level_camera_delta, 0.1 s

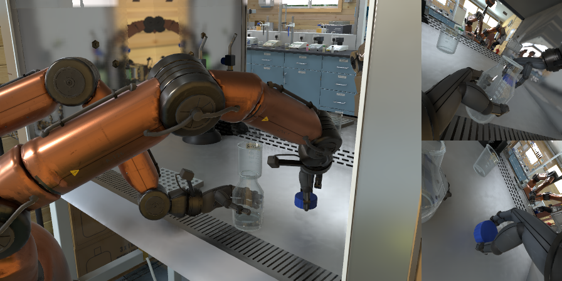R 211 418 850, 1 100 1, 22 -1 98, 44, tips 13 9 105, 20 65 106, 6 65 105, -8 36 47. L 86 421 834, 89 16 -43, -43 0 -90, 59, tips 13 -4 104, 17 -77 106, 3 -75 105, -11 -76 102. Camera 475, 0 31 95, 100 1 0

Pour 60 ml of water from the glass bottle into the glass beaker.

R484475499501478496485t501519498i499489498m500492498r500500500 L501462506502497501484t502469496i499516500m500511499r500506500
